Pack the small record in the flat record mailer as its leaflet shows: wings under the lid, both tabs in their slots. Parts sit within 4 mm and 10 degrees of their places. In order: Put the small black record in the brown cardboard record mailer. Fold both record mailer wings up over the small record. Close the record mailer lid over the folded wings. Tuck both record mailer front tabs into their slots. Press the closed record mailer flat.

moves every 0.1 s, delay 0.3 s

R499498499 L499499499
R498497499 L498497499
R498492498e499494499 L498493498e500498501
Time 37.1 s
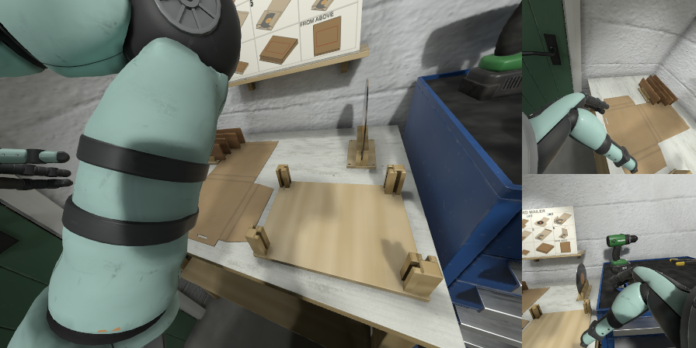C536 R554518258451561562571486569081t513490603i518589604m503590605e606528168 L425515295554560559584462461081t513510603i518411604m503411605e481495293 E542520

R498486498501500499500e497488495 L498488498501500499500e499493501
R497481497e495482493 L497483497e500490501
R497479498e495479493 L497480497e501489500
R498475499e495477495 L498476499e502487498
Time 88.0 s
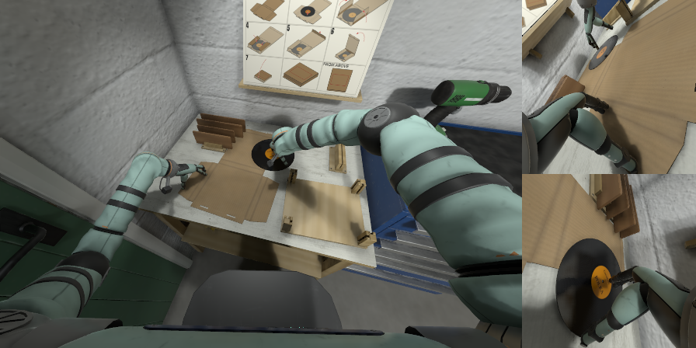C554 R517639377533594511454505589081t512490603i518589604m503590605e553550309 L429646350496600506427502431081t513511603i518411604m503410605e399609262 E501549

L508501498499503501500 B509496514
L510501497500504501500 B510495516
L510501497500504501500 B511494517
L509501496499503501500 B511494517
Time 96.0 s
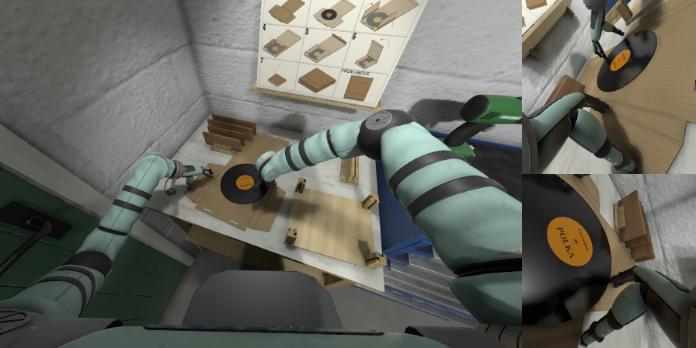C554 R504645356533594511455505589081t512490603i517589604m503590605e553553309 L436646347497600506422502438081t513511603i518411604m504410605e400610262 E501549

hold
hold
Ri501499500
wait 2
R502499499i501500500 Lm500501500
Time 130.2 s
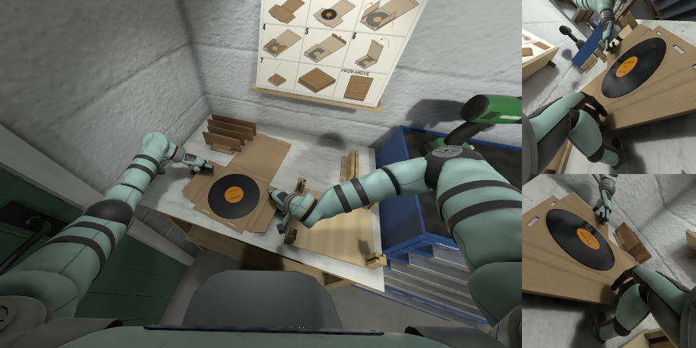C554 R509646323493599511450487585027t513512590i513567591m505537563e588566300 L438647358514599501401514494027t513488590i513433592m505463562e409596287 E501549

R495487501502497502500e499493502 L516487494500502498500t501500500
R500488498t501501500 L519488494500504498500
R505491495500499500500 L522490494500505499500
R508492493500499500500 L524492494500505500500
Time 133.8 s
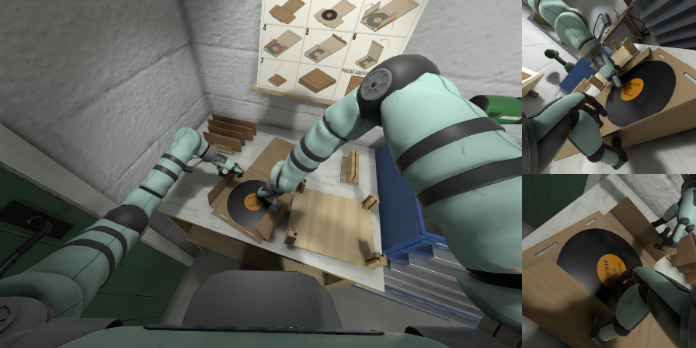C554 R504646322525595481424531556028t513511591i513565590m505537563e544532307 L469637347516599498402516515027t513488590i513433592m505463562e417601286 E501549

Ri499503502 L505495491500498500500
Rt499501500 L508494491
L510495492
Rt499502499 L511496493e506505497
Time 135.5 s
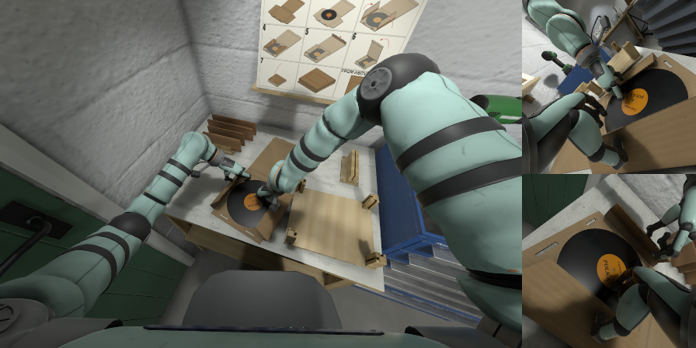C554 R504646322525595481424531556026t513512590i513567591m505537563e543532307 L476636341514599499402514514027t514488590i513433592m505463562e418605283 E501549

L501514498501502505500
Rt500499500 L501511498501502505500
L500509499501501505500t500501500
L500505499t499501500
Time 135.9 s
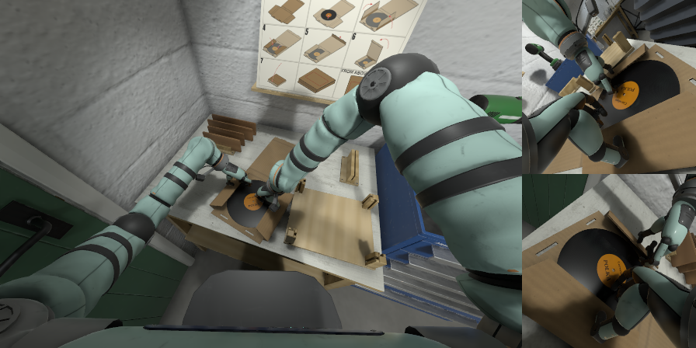C554 R504646322525595482424531556027t513513590i513567591m505537563e543532307 L477643341506600499402506517026t516487590i513433592m505463562e420605283 E501549

hold
hold
Rt500500501 Lt499501500
R501502499 L499500500t499502500
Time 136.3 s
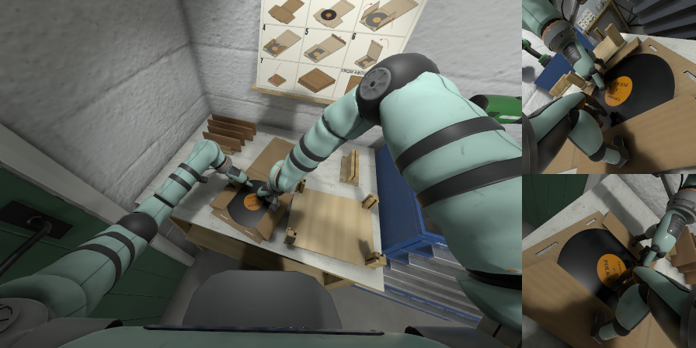C554 R504646322525595482424531556027t513512590i513567591m505537563e543532307 L477647340500600501402500518026t516487590i513433592m505463562e421605283 E501549

R498502501 L496500503
R495501503 L494500505
R496501503 L495500504
hold
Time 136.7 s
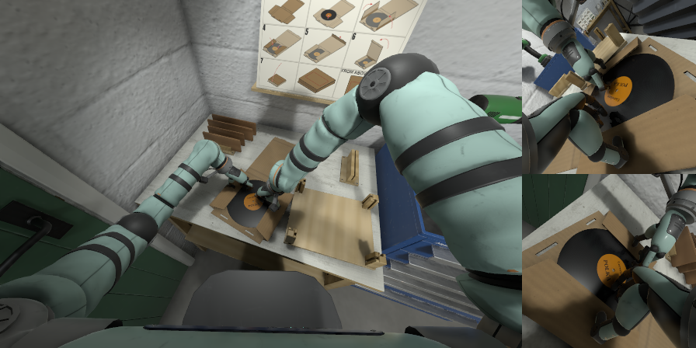C554 R504646322525595481424531557027t513512591i513567591m505537563e543532307 L477647340500600501402500518027t515488590i513433592m505463562e421605283 E501549

Rt500501499 L498500500t500501500
hold
hold
hold
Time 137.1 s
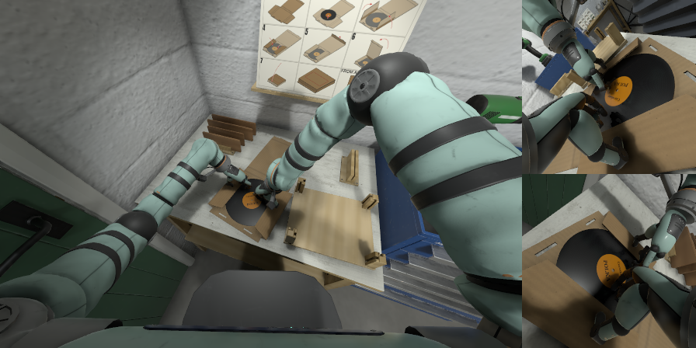C554 R502646324525595481424531557028t513511591i513567591m505537563e539531306 L475646342500600501402500518027t515488590i513433592m505463562e421605284 E501549

Rt499501500
R499501499 L497500501
R496501502t500502500 L494500504
R493501504 L491500506
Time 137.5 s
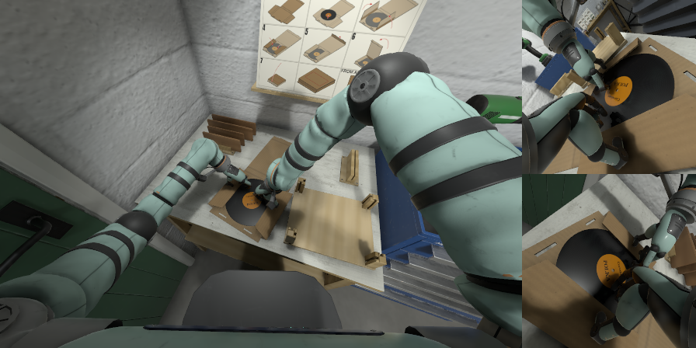C554 R502646324525595481424531557028t513511590i513567591m505537563e539531306 L475646342500600501402500518027t515488590i513433592m505463562e421605284 E501549

R491501505 L490501506
R493501504 L492501505
R497501502
hold
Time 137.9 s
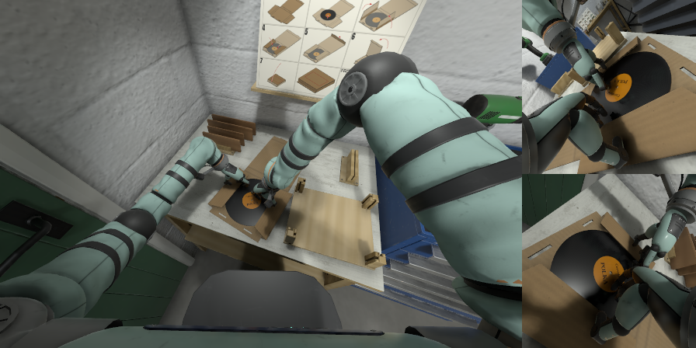C554 R500646325525595481424531557027t513512591i513567591m505537563e535531305 L473646344500600501402500518027t515488590i513433592m505463562e420604285 E501549

hold
Ri499502501 Lt501502500
Rt500499500
R502502494500500501500e518506507 L500499499
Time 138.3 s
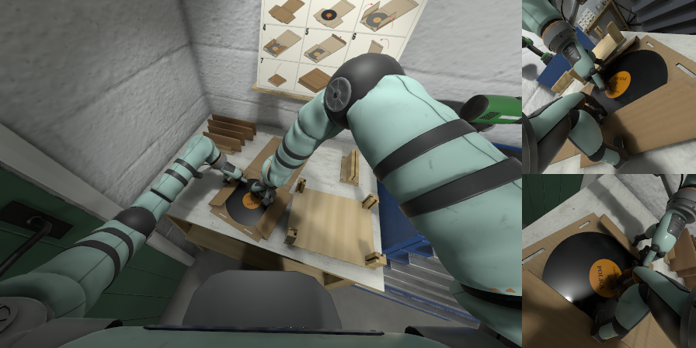C554 R499646326525595481424531557026t513513590i513567592m505537563e530530304 L472646345500600501402500518027t515488590i513433592m505463562e420603286 E501549

R504500489501499503500e554516517 L501494496499501499500
R510494490503499506500e580523517 L502490495499501498500
R515488492507499510500 L502487497500500497500t499500500
R517484491510499513500t500498500i500498499 L501484498500500497500t498499500
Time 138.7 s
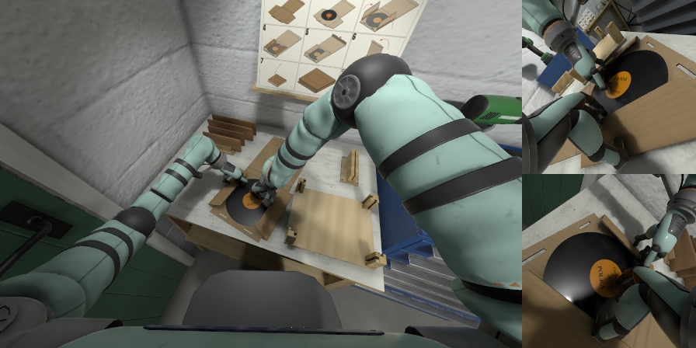C554 R499646325524595482423530557026t512513590i513568592m505537563e533531305 L472646345500600501402500519028t515489590i513433592m505463562e421603286 E501549

R516483490510498514500t499497500 L498483499499501497500
R516482491510497513500t499497500 L496482502499501496500t498499500
R516482490508497512500t499496500 L494483503499500496500
R516482490507497511500t501496501 L492483504499500496500
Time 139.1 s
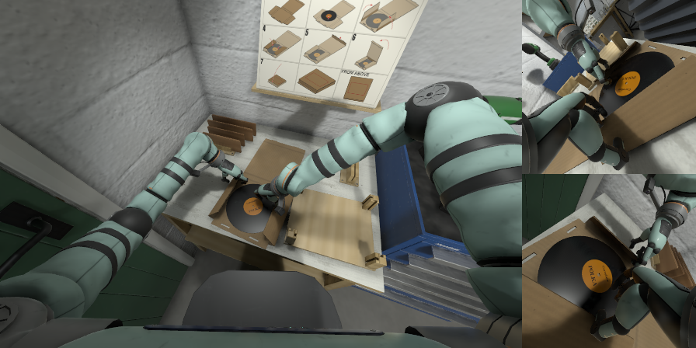C554 R503641322510599492419513557026t514514590i513568592m505537563e566541308 L472640343505600500402504520028t514489591i513433592m505463562e418603285 E501549

R515483491506497510500t501497500 L491483505499500495500
R512485492505498508500t500501500 L492486504499500496500
R507491495503499504500 L495492501
hold
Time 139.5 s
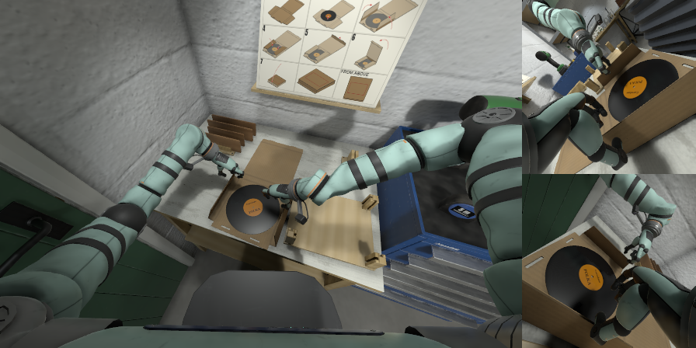C554 R509633318494600504416493553029t514510591i513567592m505537563e589547301 L469633345511599498403511520027t513488591i513433592m505463562e415600287 E501549

hold
hold
hold
hold
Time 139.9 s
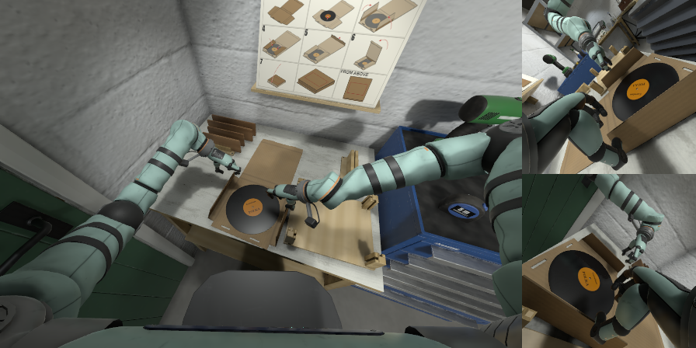C554 R512631317488599507415486552028t513512591i513567592m505537563e597549297 L467631346513599498403514520027t513488591i513433592m505463562e414598288 E501549

R499499499
R499499499
L500499499
hold
hold
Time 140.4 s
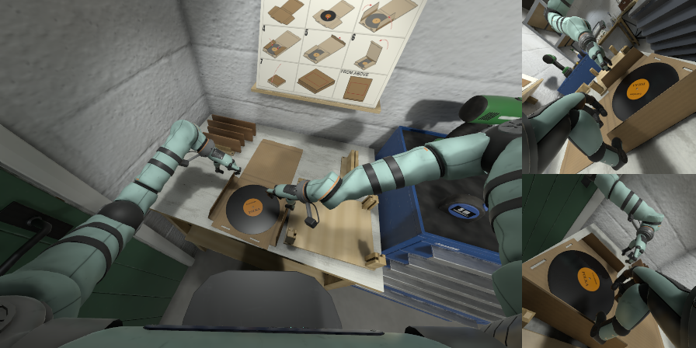C554 R511631317488599507415486552027t513512591i513567592m505537563e597549297 L467631346513599498403514520027t513488591i513433592m505463562e414598288 E501549

hold
Lt500501502i500498503m500500502
Lt501505509i500492510m499498515
Lt501513512i502484512m498485532
Lt500519510i504483509m498458539
Lt500516505i505487503m499454528
Lt500510501m500462511
Lt499504500m500480501
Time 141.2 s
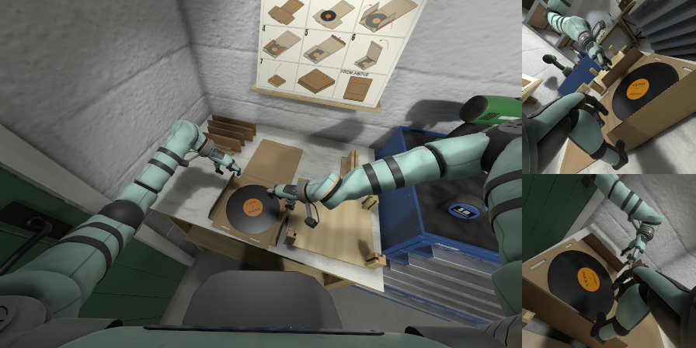C554 R511631317488599507416486552027t513512591i513567592m505537563e597549297 L467631346513599498403514520038t514493599i513424601m504462578e414598288 E501549

Lm500491499
Lt499501500
Rt500500502i500501503m500500502
Rt501495508i500508509m499502514
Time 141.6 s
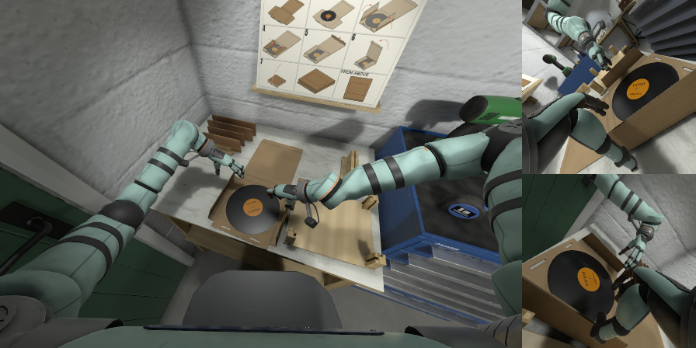C554 R511631317488599507416486552027t513512591i513567592m505537563e597549297 L467631346513599498403514520081t513510604i518411604m503414606e414598288 E501549

Rt501487513i502516513m498515532
Rt499481510i503516509m498543538
Rt500484505i505512503m499547528
Rt500490501i504506500m500538511
